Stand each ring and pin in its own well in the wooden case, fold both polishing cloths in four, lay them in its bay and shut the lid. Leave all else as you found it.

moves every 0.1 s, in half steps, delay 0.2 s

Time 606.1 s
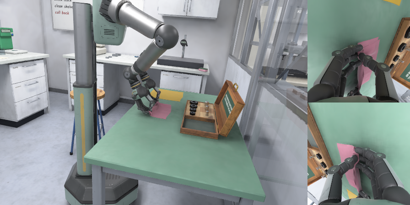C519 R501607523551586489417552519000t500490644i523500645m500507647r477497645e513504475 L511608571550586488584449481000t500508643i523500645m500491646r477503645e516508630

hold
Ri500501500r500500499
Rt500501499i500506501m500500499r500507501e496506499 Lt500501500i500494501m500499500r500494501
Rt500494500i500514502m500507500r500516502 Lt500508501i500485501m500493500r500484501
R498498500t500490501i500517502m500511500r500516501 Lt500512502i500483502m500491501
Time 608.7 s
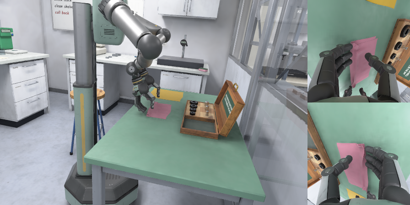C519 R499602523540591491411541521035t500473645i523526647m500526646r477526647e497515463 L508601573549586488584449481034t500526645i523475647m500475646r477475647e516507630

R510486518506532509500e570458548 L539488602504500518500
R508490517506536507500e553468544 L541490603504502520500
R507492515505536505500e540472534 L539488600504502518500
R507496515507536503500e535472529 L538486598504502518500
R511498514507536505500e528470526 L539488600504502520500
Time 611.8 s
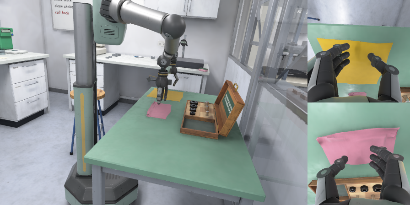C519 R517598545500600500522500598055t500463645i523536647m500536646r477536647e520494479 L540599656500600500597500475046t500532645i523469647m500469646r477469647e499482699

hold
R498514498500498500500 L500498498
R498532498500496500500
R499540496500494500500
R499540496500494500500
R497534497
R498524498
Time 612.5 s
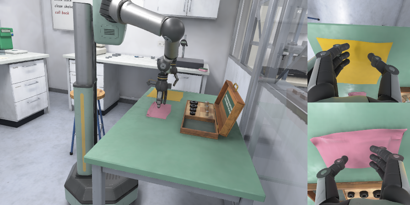C519 R518605545499600500519500598055t500463645i523536647m500536646r477536647e519497480 L540599656500600500597500475046t500532645i523469647m500469646r477469647e499482699

R500518500
R498516500e501508506
R498510500e503502505
R498506498e503500503
hold
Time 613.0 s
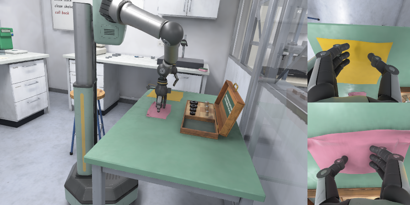C519 R518610545500600500518500598055t500463645i523535646m500535646r477535646e519501481 L540599656500600500597500475046t500532645i523469647m500469646r477469647e499482699

hold
Rt500504500i500497500m500497500r500497500
Rt500505500i500495500m500495500r500495500
hold
Rt500505500i500495500m500495500r500495500
Rt500505500i500495500m500496500r500496500
Rt500505500m500496500r500496500
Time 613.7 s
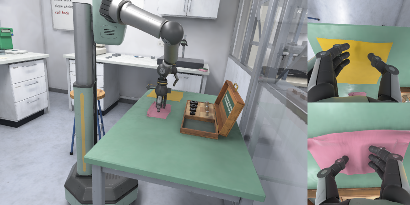C519 R518610545500600500518500598050t500465645i523532646m500532646r477532646e519500481 L540599656500600500597500475046t500532645i523469647m500469646r477469647e499482699

Rt500505500i500495500m500496500r500496500
Rt500505500m500496500r500496500
Rt500505500i500496500m500496500r500496500
Rt500505500i500496500m500496500r500496500
Rt500505500i500496501m500496501r500496501
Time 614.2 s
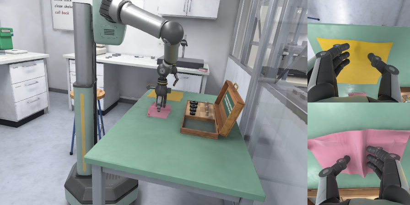C519 R518610545500600500518500598040t500469645i523527646m500527646r477527646e519500481 L540599656500600500597500475046t500532645i523469647m500469646r477469647e499482699

Rt500505500i500496501m500496501r500496501
Rt500505500i500496500m500496500r500496500
R497506497500500500500t500505500i500495500m500495500r500495500
Rt500505500i500495500m500495500r500495500 L498498498
Rt500505500i500495500m500495500r500495500
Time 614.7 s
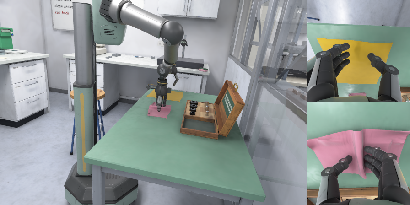C519 R518610545500600500518500598029t500475645i523522647m500522647r477522647e519500481 L540599656500600500597500475046t500532645i523469647m500469646r477469647e499482699

R495506497t500505500i500495500m500495500r500495500
Rt500505500i500495500m500495500r500495500
Rt500504500i500496500m500496500r500496500
Rt500504500i500496500m500496500r500496500
Rt500504500i500496500m500496500r500496500
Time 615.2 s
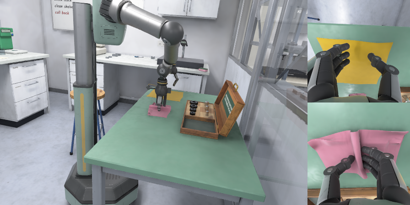C519 R518610545500600500518500598016t500481645i523515646m500515646r477515646e519500481 L540599656500600500597500475046t500532645i523469647m500469646r477469647e499482699

Rt500504500i500496500m500496500r500496500
Rt500504501i500496501m500496501r500496501
Ri500496501m500496501r500496501
Rt500504500i500496500m500496500r500496500
Rt500505500i500495500m500494500r500495500
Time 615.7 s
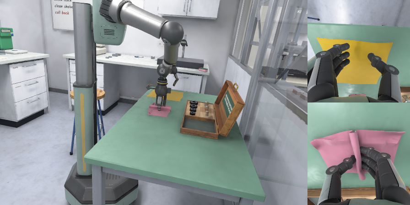C519 R518610545500600500518500598005t500486644i523509646m500509646r477509646e519501481 L540599656500600500597500475046t500532645i523469647m500469646r477469647e499482699

Rt500501500i500495500m500499500r500494500
Ri500495500
Rt500504498i500499499m500496498r500499499
Rt500508497i500498498m500494498r500498498
Rt500511496i500497498m500493498r500497498
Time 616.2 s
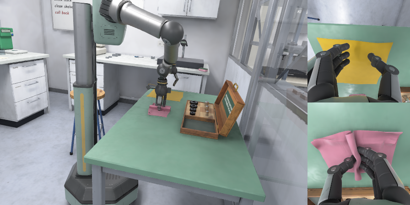C519 R518610545500600500518500598003t500487646i523503647m500508647r477503647e519500481 L540599656500600500597500475046t500532645i523469647m500469646r477469647e499482699

hold
hold
hold
R497498497
R497480497
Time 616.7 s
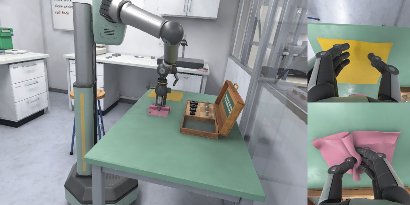C519 R518610545500600500518500598001t500489645i523501645m500508647r477501645e519500481 L540599656500600500597500475046t500532645i523469647m500469646r477469647e499482699

R498462498m500492497
R498450498
R498450500
R498458500
R498472500
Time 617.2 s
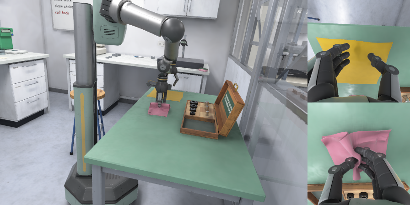C519 R518603544500600500518500598001t500491644i523501645m500509648r477500645e519497479 L540599656500600500597500475046t500532645i523469647m500469646r477469647e499482699

hold
hold
R498500498
hold
R500486498
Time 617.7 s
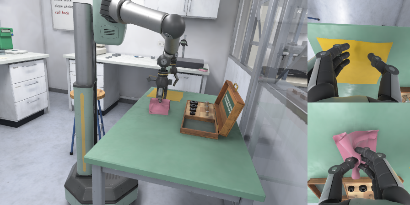C519 R518597544500600500518500598001t500491644i523501645m500509648r477500645e519494479 L540599656500600500597500475046t500532645i523469647m500469646r477469647e499482699

R505466497
R509444496e503460495
R513430493e503448493
R521426491e503432493
R528428488e500432490
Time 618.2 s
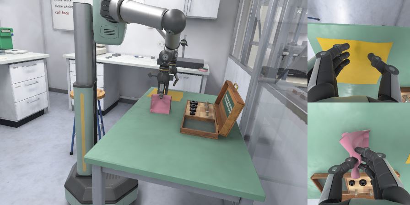C519 R519589544500600500518500598001t500491644i523501645m500509648r477500645e519489477 L540599656500600500597500475046t500532645i523469647m500469646r477469647e499482699

R539436483502500500500
R554448476504500499500
R567466471506502499500
R575482467508502498500
R577492467508502498500
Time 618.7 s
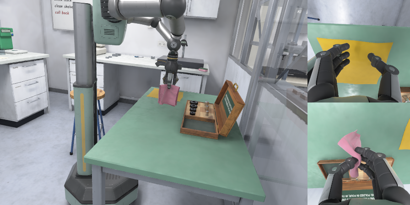C519 R531572539500600502518498598001t500491644i523500645m500509648r477500645e517475472 L540599656500600500597500475046t500532645i523469647m500469646r477469647e499482699

R579496466507502496500
R579498466507502496500e495494497
R579500466508502498500e500496500
R579500466508502498500
R579500466507502496500
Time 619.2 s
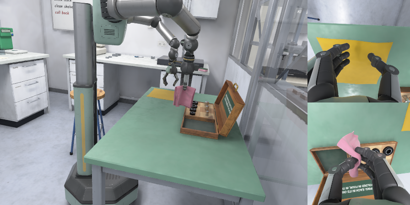C519 R552571530502600509520490597001t500491644i523500645m500509648r477500645e512473467 L540599656500600500597500475046t500532645i523469647m500469646r477469647e499482699

R571504462507502496500
R559512454509502496500
R540522448514500497500
R516530445520500496500
R498536445521500493500
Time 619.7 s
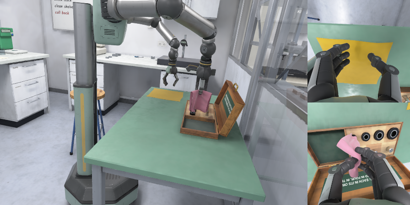C519 R572573520504598518521482596001t500491644i523500645m500509648r477500645e512475467 L540599656500600500597500475046t500532645i523469647m500469646r477469647e499482699

R490538445521500493500
R486540448519500494500
R487540450516502497500
R487540452512502497500
R487540452512500497500
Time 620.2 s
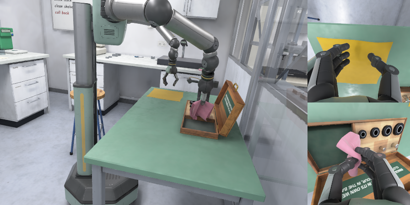C519 R571584505508593536520463591001t500491644i523500645m500509648r477500645e502482457 L540599656500600500597500475046t500532645i523469647m500469646r477469647e499482699

R487540452511500495500
R487540452511500495500
R485540450512500497500
R485540450512500497500
R488538456512500497500
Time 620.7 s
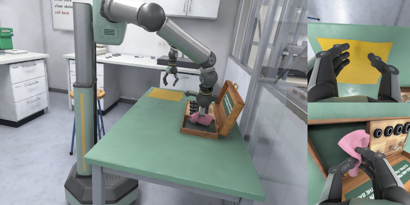C519 R568595492511588546519453586001t500491644i523500645m500509648r477500645e496488453 L540599656500600500597500475046t500532645i523469647m500469646r477469647e499482699

R490530465510500498500
R493520477
R496508491502500498500
hold
R496496501
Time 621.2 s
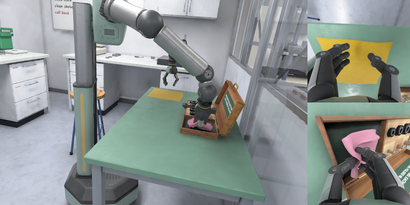C519 R566603482512584553518446582001t500491644i523500645m500509648r477500645e495494454 L540599656500600500597500475046t500532645i523469647m500469646r477469647e499482699

R498496500
hold
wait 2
Rt500502498i500504500m500496497r500505500
R498496502t500494500i500513501m500504498r500513501
Rt500489501i500517502m500509499r500517502
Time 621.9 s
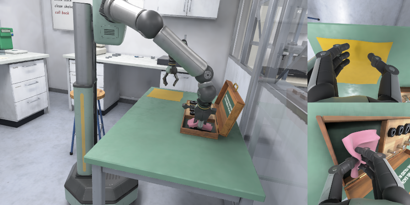C519 R566603482512584553518446582001t500491644i523500645m500509648r477500645e495494453 L540599656500600500597500475046t500532645i523469647m500469646r477469647e499482699

Rt500488501i500515501m500510499r500515501
hold
Rt500496500i500504500m500503500
hold
hold
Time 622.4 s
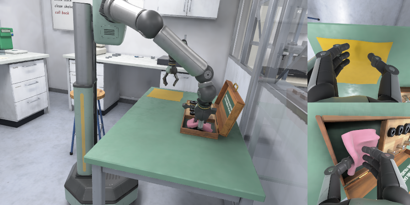C519 R566603482512584553518446582020t500481645i523517646m500518646r477517646e495494453 L540599656500600500597500475046t500532645i523469647m500469646r477469647e499482699

R496496501
hold
hold
R498490500t500498500i500503500m500502500r500502500
R495472489t500494500i500506500m500506500r500506500
R490456484500498500500t500491500i500509500m500509500r500509500
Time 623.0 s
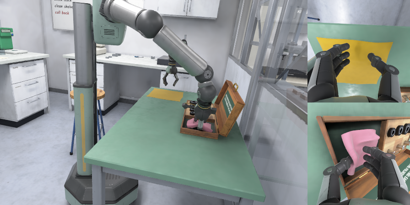C519 R566603482512584553518446582022t500479645i523519646m500519646r477519646e495494453 L540599656500600500597500475046t500532645i523469647m500469646r477469647e499482699

R482448502498492498500t500490500i500510500m500510500r500510500
R476448532493482497500
R472456568489472494500t500495500e497470495
R470466595488468492500e508474500
R468474605488466492500
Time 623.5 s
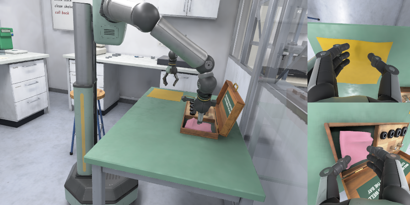C519 R563593482510585552512447584042t500470645i523529647m500529646r477529646e491488449 L540599656500600500597500475046t500532645i523469647m500469646r477469647e499482699

R469478607486464493500
R466482606486464493500
R467484608488464492500
R466490606488466492500e551492536
R467494608488466492500e559490546
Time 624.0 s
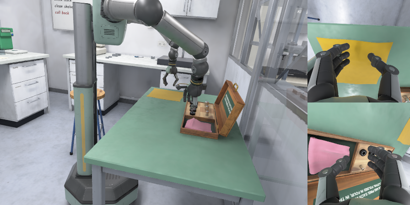C519 R555586509501590543480458589046t500467645i523531647m500531646r477531646e494483451 L540599656500600500597500475046t500532645i523469647m500469646r477469647e499482699

R469496607488466492500
R467500608488466492500
R467504608488466492500
R467506608488466492500
R467506608486464493500e572502603
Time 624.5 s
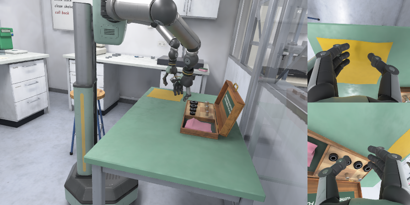C519 R547585538496595531450471582046t500467645i523531647m500531646r477531646e509482463 L540599656500600500597500475046t500532645i523469647m500469646r477469647e499482699

R467504608488464492500e568496612
R466504606488466492500
R464506606488466492500
R465504608488466492500
R466506606488466492500
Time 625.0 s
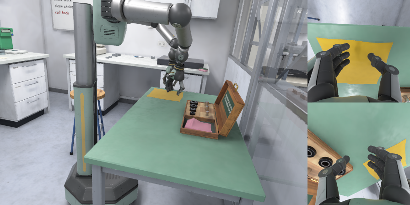C519 R538588566494598518424484563046t500467645i523531647m500531646r477531646e527482490 L540599656500600500597500475046t500532645i523469647m500469646r477469647e499482699

R466506606488466492500e518500644
R467510602488468492500e504502647
R471522589488470492500e492510631
R474536569490474494500
R484542538495486497500
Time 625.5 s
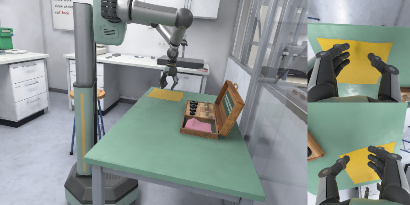C519 R530590595497600504407496537046t500467645i523531647m500531646r477531646e533483527 L540599656500600500597500475046t500532645i523469647m500469646r477469647e499482699

R493534516
R498522500
R499506496502500500500
hold
hold
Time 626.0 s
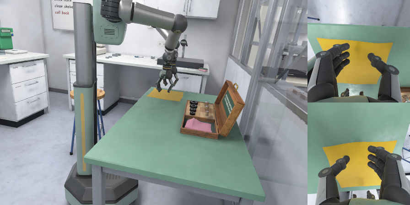C519 R527599606500600499403500526046t500467645i523531647m500531646r477531646e531489543 L540599656500600500597500475046t500532645i523469647m500469646r477469647e499482699

R498498500
hold
R498512498 L493512497
R495532497500498500500 L487532497502498500500
R495542497 L485542497
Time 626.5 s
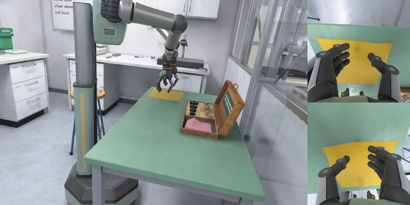C519 R527599606500600500403500526046t500467645i523531647m500531646r477531646e531489543 L540599656500600499597500475046t500532645i523469647m500469646r477469647e499482699

R498540498502498498500 L487540497
R496532499 L491534498
R497526497 L495526497
R498516498 L495516497
R498506498 L498506498
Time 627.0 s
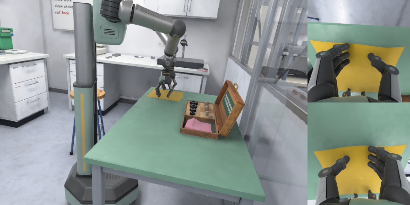C519 R526609606500600500403500524046t500467645i523531647m500531646r477531646e529495545 L538609656500600500597500476046t500532645i523469647m500469646r477469647e500488698

hold
hold
R500504498t500502500i500499501m500499501r500499501 Lt500498499i500502500m500502500r500502500
Rt500505500i500496500m500496500r500496500 Lt500495500i500504500m500504500r500505500
Rr500495500
Rt500505500i500495500m500495500r500495500 Lt500495500i500504500m500504500
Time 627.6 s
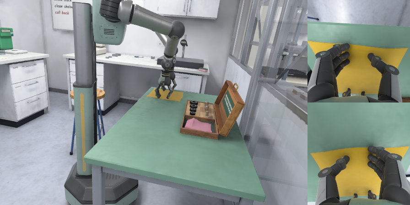C519 R526611606500600500403500524046t500467645i523530646m500530646r477530646e529496545 L537611656500600500597500476045t500532645i523469646m500469646r477469646e500489697

Rt500505500m500495500r500495500 Lt500495500i500504500m500504500r500504500
Rt500505500i500496500r500495500 Lt500495500i500504500m500504500r500504500
Rt500505500i500496500m500496500r500495500 Lt500495500m500504500r500504500
Rt500505500m500496500r500495500 Lt500495500i500504500m500504500r500504500
Rt500505500i500496501m500496500r500495500 Lt500495500m500504500r500504500
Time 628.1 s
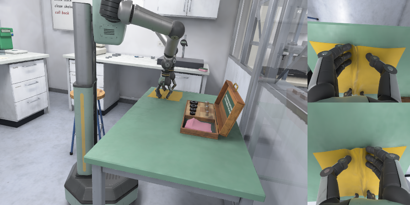C519 R526610606501600500403500524034t500473645i523525646m500524646r477524646e529496545 L538611656500600500597500476034t500526645i523474646m500474646r477475646e500489697

Rt500505500m500496500r500496500 Li500503501m500504501r500504501
Rt500505500i500496500m500496500r500496500 Lt500496501i500503501m500504501
Rt500505500i500496500m500496500r500496500 Lt500496501i500503501m500504501r500504501
Rt500504500i500496500m500496500r500496500 Lt500495500i500504500m500505500r500505500
Rt500504500m500496500r500496500 Lt500494500i500505500m500505500r500505500
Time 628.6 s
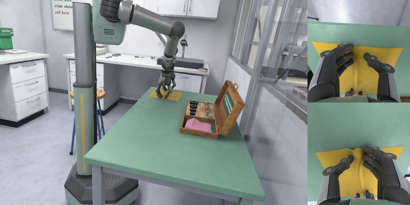C519 R526610606501600500403501524022t500479645i523520646m500519646r477518646e529496545 L537611656500600500597500476023t500521645i523479646m500480646r477480646e500489697

Rt500504500i500497500m500496500r500496500 Lt500494500i500505500m500505500r500505500
Rt500504501i500497501m500496501r500496501 Lt500495500i500504500m500505500r500505500
Rt500504501i500497501m500496501r500496501 Lt500495500i500504500m500505500r500505500
Rt500504500i500497500m500496500r500495500 Lt500495500i500504500m500505500r500505500
Rt500505500i500496500m500495500r500494500 Lt500495500i500504500m500505500r500504500
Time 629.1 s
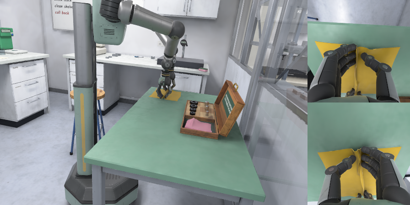C519 R526611606501600500403501524011t500485644i523515646m500513646r477512646e529496545 L538611656501600500597499476009t500514645i523485646m500487646r477487646e500489697

Rt500505500i500496500m500495500r500494500 Lt500496500i500504500m500505500r500504500
Rt500504500i500496501m500495500r500495500 Lt500496500i500504500m500505500r500504500
Rt500505500i500496501m500495500r500495500 Lt500501500i500504501m500501500r500505500
Rt500500499i500495500m500497500r500495500 Li500504501r500505500
Ri500495500m500499500 Li500504500r500505500
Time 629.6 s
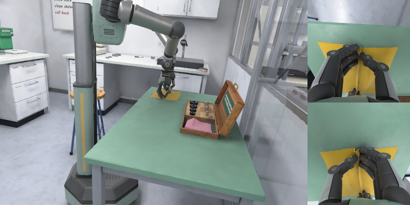C519 R526610606501600500403501524001t500489645i523510646m500508647r477505647e529496545 L538611656501600500597499476000t500509645i523491646m500491647r477493646e500489697

Rt500500499i500494500m500499499 Li500505500r500504500
Ri500495500 Li500505500
Rt500503499i500500499m500498499r500498499 Lt500499500i500499500r500501500
Rt500506498i500500499m500496499r500497498 Lt500496498i500500499m500502499r500502499
Rt500509496i500499498m500494498r500495497 Lt500492497i500501498m500504498r500504498
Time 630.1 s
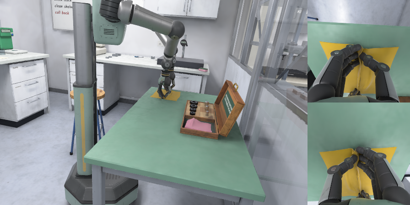C519 R526610606501600500403500524001t500488645i523502647m500507647r477501647e529496545 L537611656501600500597499476001t500511645i523497646m500492647r477499647e500489697

Ri500498499 Lt500491496i500503498m500505498
Li500503499
Lt500492497
R499502496 L496500501
R499488496 L498488498
R500470498 L498470498
R498456500 L498454498
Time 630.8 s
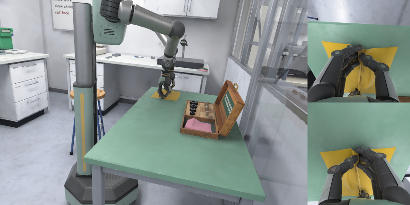C519 R526610606501600500403500524000t500489644i523501645m500507647r477499646e529496545 L537611656500600500597500476000t500509644i523499645m500492646r477500646e500489697

R496450499r500497499e507466503 L495450497
R498458498 L497458495
R500470498 L497470497e502482500
R500484498t500508497 L500484498e503486497
L500494498r500502499
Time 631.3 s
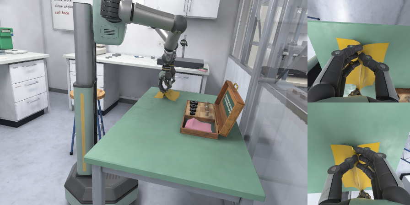C519 R526600606501600500403501524000t500489644i523501645m500507647r477498645e530489544 L537600655501600500597499476000t500509644i523500645m500491647r477501646e498484700

hold
hold
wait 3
R499500494
hold
hold
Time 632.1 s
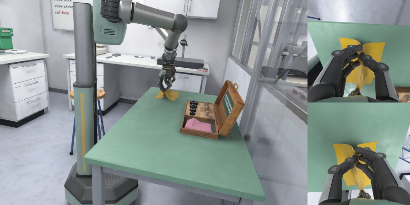C519 R527599606500600500403500524000t500490645i523501645m500507647r477498646e531488544 L537599655500600500597500476000t500509644i523500645m500491647r477501645e499482700

hold
R504478483 L505478485
R511458469500500498500 L512456471500498498500
R519440457499498496500 L519440457
R521434448 L520432451500500498500
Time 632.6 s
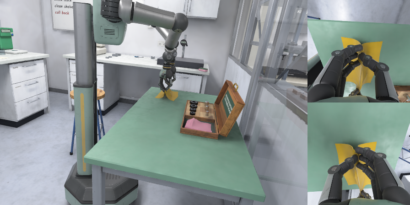C519 R528596604501600500403501524000t500490645i523501645m500507647r477498646e531487542 L538596653501600500597499476000t500509644i523500645m500491647r477501645e499481700

R526432441499500496500 L524432443499500496500
R527440439499500496500 L527440439
R530452432 L530450432499498496500
R533464425497498497500 L534460425e538480442
R536478420e494474438 L536478420499498496500
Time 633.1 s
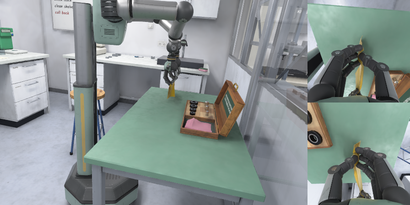C519 R535579590504600500403504523000t500490645i523501645m500507647r477498646e533475527 L545580639503600499597496477000t500509644i523500645m500491647r477501645e504474694

R537488418499500496500e492482434 L537488418
R537498418499500496500e490490435 L537500418499500496500
R539504418 L537504418499500496500
R538506420499498496500 L535506418499500496500
R536506420 L536506420499498494500
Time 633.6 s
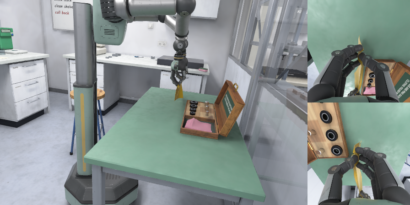C519 R545576568507600498403507522000t500490645i523501645m500507647r477498646e532468508 L556576617507600498597493478000t500509644i523500645m500491647r477501645e514471676

R531506429499500496500 L531506429
R524506443499500496500 L524504443499500496500
R507508468497500495500 L507508468499500494500
R488512490496500493500 L486514491498500492500
R463526508497500488500e504510507 L463526510497500488500
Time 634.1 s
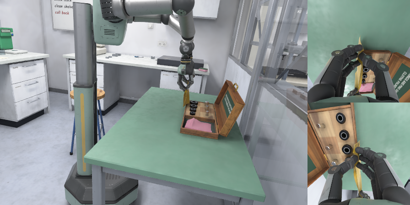C519 R554578549510599498403510522000t500490645i523501645m500507647r477498646e527468492 L564578598510600498597490479000t500509644i523500645m500491647r477501645e520475657

R446536516497500484500 L448536516497500484500e491518541
R438540516496500482500 L438542516497500484500
R438540514496500482500 L438540514495500485500
R437544512497500484500 L437542512494500483500
R438540514497500484500 L438538514496500482500
